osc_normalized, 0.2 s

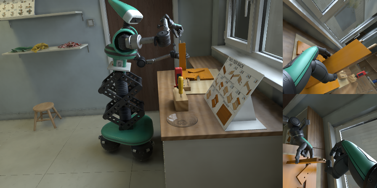R 528 59 1064, 40 -17 -90, 61 78 12, 7, tips 17 31 106, 18 63 108, 6 44 74, -10 40 66, -21 39 59. L 551 58 892, -23 -97 -1, -97 23 0, 54, tips 14 -11 124, 23 -80 125, 6 -80 126, -10 -43 56, -22 -42 51. Base. Camera 184 -1836 1291, -2 93 -36, 100 -1 -9

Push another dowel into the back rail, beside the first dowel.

[0.011, -0.005, -0.012, 0.118, 0.221, -0.084, 0.86, 0.000, 0.000, 0.000, 0.000, 0.000, 0.000, 0.000, 0.000, 0.000, 0.000, 0.000, 0.000, 0.000, 0.000, 0.000, 0.000, 0.000, 0.000, 0.000, 0.000, 0.000, 0.19, 0.000, 0.000, 0.000, 0.000, 0.000, 0.000, 0.000, 0.000, 0.000, 0.000, 0.000, 0.000, 0.000, 0.000, 0.000, 0.000, 0.000, 0.000]
